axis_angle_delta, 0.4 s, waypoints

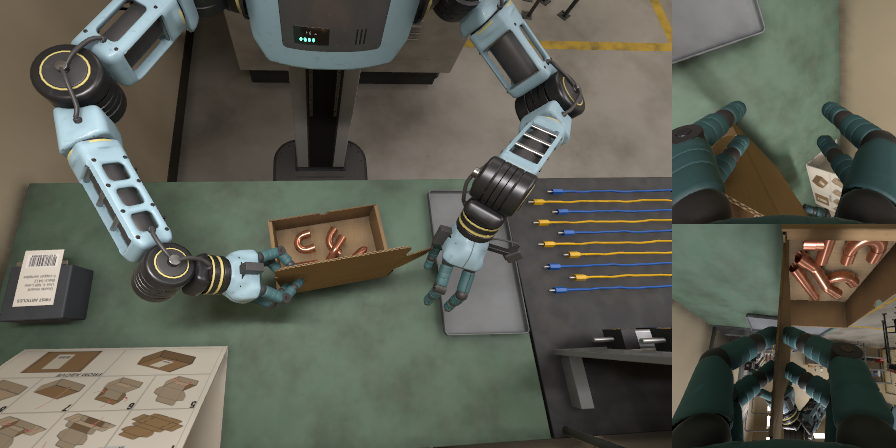R 568 -86 177, -4 76 -64, -99 -11 -7, 0, tips 19 -10 128, 19 5 128, -19 6 124, -19 -11 128. L 589 184 190, 50 -18 -85, 80 -27 53, 68, tips 19 42 131, 19 -42 131, -19 -43 131, -19 42 131. Base. Camera 667 -48 795, -31 7 -95, 4 100 6

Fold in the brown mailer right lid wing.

right position: -0.1 0.2 0.1; rotation: 0.30 0.45 0.84 0.1; thumb: 0.0 2.1 -1.1; index: 0.0 -3.6 -3.3; middle: 0.0 -2.8 -2.3; ring: 0.0 3.1 -1.9
left position: -2.3 -2.1 -0.3; rotation: -0.72 0.34 0.61 9.8; gripper: 6.8; index: 0.0 0.0 0.0; middle: 0.0 0.2 0.0; ring: 0.0 0.1 0.0
